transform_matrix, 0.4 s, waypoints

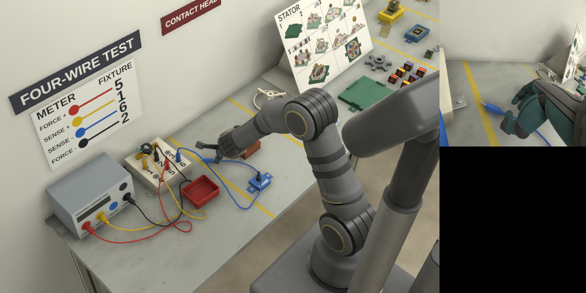R 531 -73 26, 25 15 -96, 50 -86 -1, 8, tips 15 25 90, 15 54 91, 5 36 62. Base. Camera -186 640 1130, 49 -49 -72, -71 -70 -1
matrix: 0.828 0.502 0.250 0.531 0.479 -0.865 0.153 -0.073 0.293 -0.007 -0.956 0.026; gripper: 0.008; thumb: 0.015 0.025 0.090; index: 0.015 0.054 0.091; middle: 0.005 0.036 0.062
base: 0.000 0.000 0.000

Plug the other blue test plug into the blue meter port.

matrix: 0.825 0.503 0.256 0.539 0.481 -0.864 0.147 -0.069 0.295 0.002 -0.956 -0.002; middle: 0.005 0.036 0.063
